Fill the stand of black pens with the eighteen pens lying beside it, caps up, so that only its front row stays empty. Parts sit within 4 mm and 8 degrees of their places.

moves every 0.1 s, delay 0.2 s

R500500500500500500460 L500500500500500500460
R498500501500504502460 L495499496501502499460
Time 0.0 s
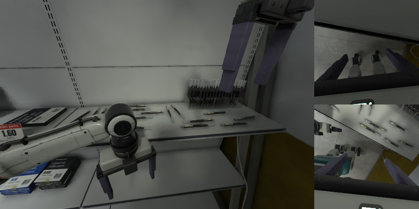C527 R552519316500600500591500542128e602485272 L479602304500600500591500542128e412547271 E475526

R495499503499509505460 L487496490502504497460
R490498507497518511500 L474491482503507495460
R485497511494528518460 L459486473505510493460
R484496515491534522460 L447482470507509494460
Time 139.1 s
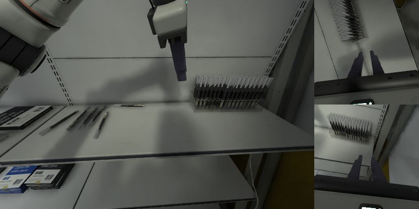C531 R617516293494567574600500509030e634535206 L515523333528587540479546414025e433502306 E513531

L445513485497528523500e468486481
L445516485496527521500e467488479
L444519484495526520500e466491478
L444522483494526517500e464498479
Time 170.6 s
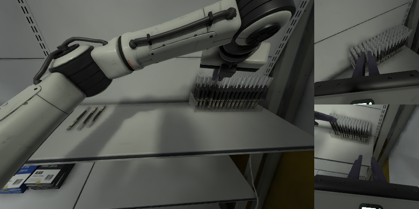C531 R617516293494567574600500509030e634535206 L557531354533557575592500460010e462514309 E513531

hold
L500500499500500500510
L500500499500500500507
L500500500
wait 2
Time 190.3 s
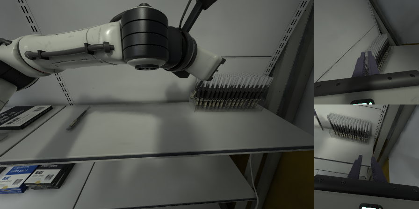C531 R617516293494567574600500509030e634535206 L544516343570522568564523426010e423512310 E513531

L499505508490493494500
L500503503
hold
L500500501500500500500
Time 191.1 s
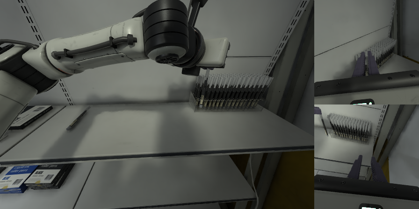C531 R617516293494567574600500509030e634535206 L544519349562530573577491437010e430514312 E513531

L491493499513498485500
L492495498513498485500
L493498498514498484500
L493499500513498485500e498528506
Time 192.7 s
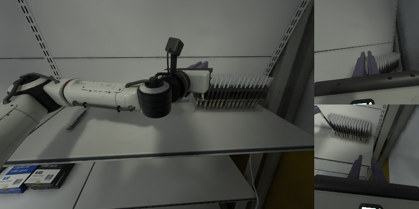C531 R617516293494567574600500509030e634535206 L542519353562493578577488437010e426529316 E513531

L510513501498500508500e510489498
L503514500
L500513500
L499511500
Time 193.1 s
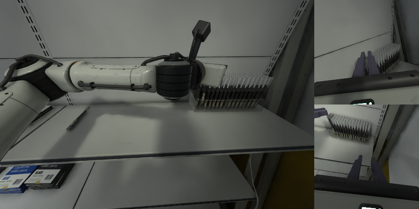C531 R617516293494567574600500509030e634535206 L549522355562509578578500438010e433520315 E513531

hold
hold
L500500500
hold
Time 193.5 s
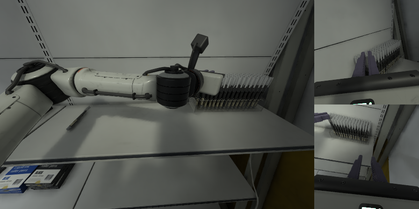C531 R617516293494567574600500509030e634535206 L549527355562509578578500438010e433523315 E513531

L500500500500500500510
L500500500500500500507
hold
hold
hold
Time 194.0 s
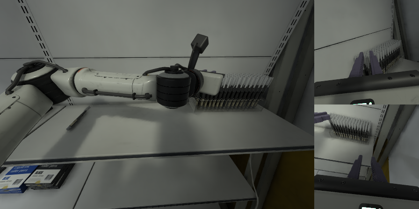C531 R617516293494567574600500509030e634535206 L549527355562509578578500438020e433523315 E513531

hold
hold
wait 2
L494498492
L485497484500502502500
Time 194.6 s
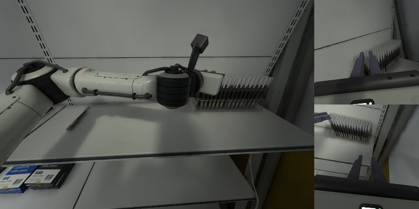C531 R617516293494567574600500509030e634535206 L549527355562509578578500438017e433523315 E513531

L472501482499510508500
L461506484499518515504e431488479
L450510490498519518500e424485467
L444513495497515519500
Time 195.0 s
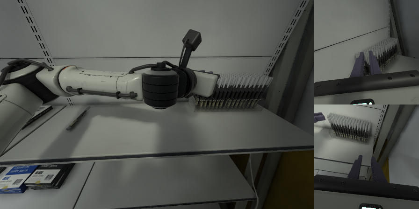C531 R617516293493567574600500509030e633535206 L542527349566513574574504433017e423522314 E513531

L440514500497510519500
L436514504496505518500
L433515506494500516500
L431516508493496515500
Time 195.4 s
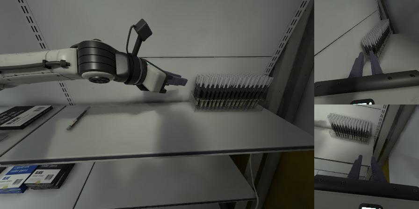C531 R617516293494567574600500509030e634535206 L518532347574534557554519418021e394517298 E513531

L431516509491491514500e476508475
L430517509490487513500e481505477
L430516510489484511500
L430517510487482510500
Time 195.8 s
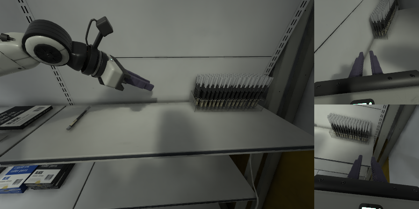C531 R617516293494567574600500509030e634535206 L489538350562555556554522419021e380521285 E513531

L432517510485479509500
L434517509484476508500
L436517508482474506500e500495498
L438517506481472505500
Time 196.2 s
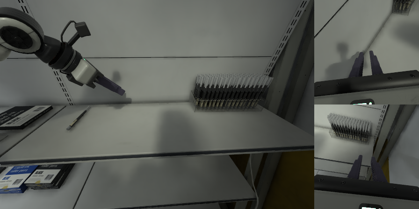C531 R617516293494567574600500509030e634535206 L459545354538573557571517431021e374525279 E513531

L444517504479470504500
L451518502477469503500
L463516500477470501500
L475513498479473500500
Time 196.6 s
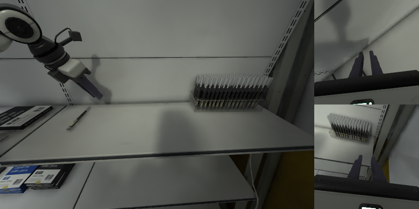C531 R617516293494567574600500509030e634535206 L433553356512589544592506461021e375523279 E513531

L487509498485480500500
L495506498491488501500e510492508
L498503499496494501500
L499500500499498500500
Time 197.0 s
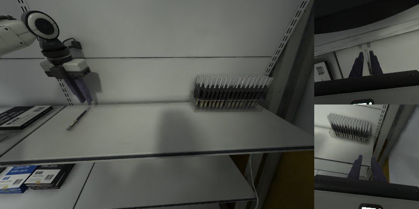C531 R617516293494567574600500509030e634535206 L421558355501598517600500497021e381519286 E513531

hold
hold
L501508501
L501515502500501500500
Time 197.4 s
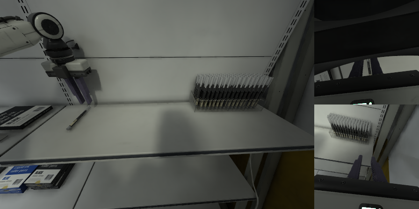C531 R617516293494567574600500509030e634535206 L421559355500599514600500503021e382518287 E513531

L500517501
L499514500
L500510500
L500505500
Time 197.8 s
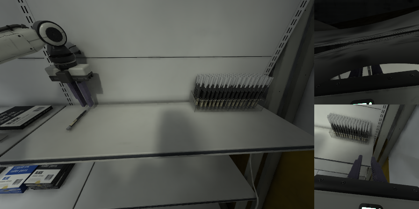C531 R617516293494567574600500509030e634535206 L421564356500599514600500502021e381520287 E513531

L500502500
hold
hold
L500500500500500500480
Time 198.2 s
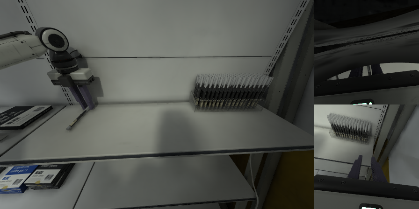C531 R617516293494567574600500509030e634535206 L421567356500599514600500502021e381521287 E513531

hold
hold
hold
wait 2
L500500498
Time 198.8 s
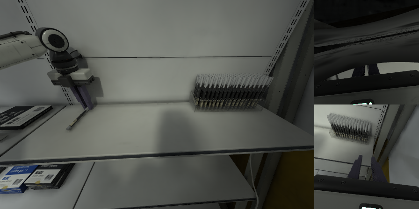C531 R617516293494567574600500509030e634535206 L421567356500599514600500502011e381521287 E513531

L500500489
L501500480
L501500475
L500500476500500500510
L500500485499500500507
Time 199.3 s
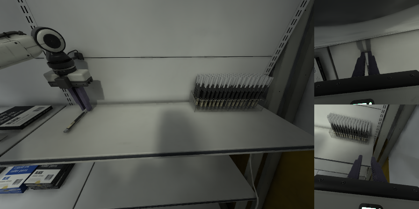C531 R617516293494567574600500509030e634535206 L421567351499599514600500502011e378522284 E513531

hold
hold
hold
hold
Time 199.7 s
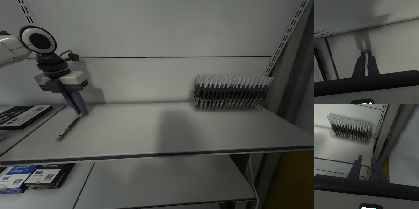C531 R617516293494567574600500509030e634535206 L421567344499599514600500502011e376524281 E513531

hold
L500500503496500500500
L500500506492500500500e511490512
L500502507490500500500e514488514
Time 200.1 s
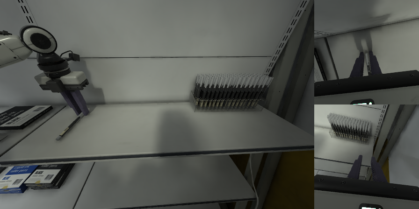C531 R617516293494567574600500509030e634535206 L421567345499599513600500502018e376524281 E513531

L500502506490500500500
L500501503494500500500
L500501501
hold
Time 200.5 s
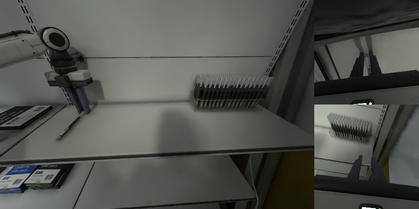C531 R617516293494567574600500509030e634535206 L421567347500600498600500502018e381520287 E513531

L500500500500500500483
hold
hold
hold
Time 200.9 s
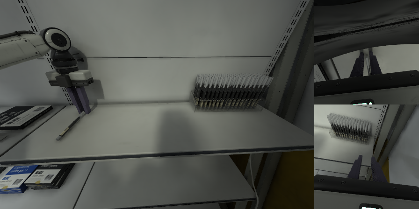C531 R617516293494567574600500509030e634535206 L421567347500600498600500502017e382520288 E513531

hold
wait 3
L500491501502501500500
L501481502506503501500
L509472505516510502500
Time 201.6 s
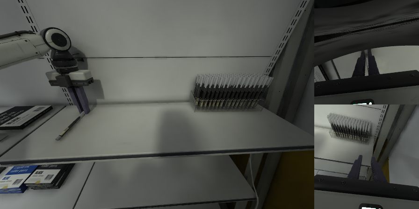C531 R617516293494567574600500509030e634535206 L421567347500600498600500502010e382520288 E513531

L518466509526517502500
L530461510530519501500
L541459510529519500500
L550459508526519500500e501490496
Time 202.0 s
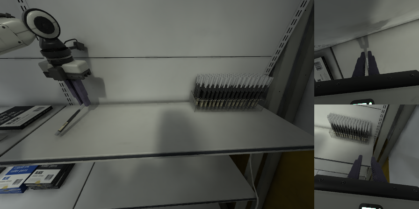C531 R617516293494567574600500509030e634535206 L425556350499598521599504487010e379519284 E513531

L556460507523519499500e505487500
L560463504521518497500e509487504
L563466502519517496500e511488507
L566469501517516495500e515487510
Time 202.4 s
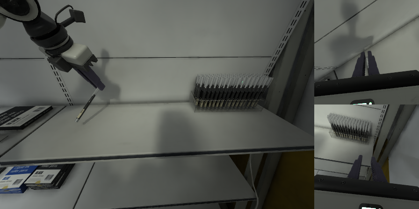C531 R617516293494567574600500509030e634535206 L446538354510581557592514463010e380515282 E513531

L569473499515515493500e518487512
L571477497512514491500e521487514
L572480496510513490500e525487516
L573484495508510489500e529487518
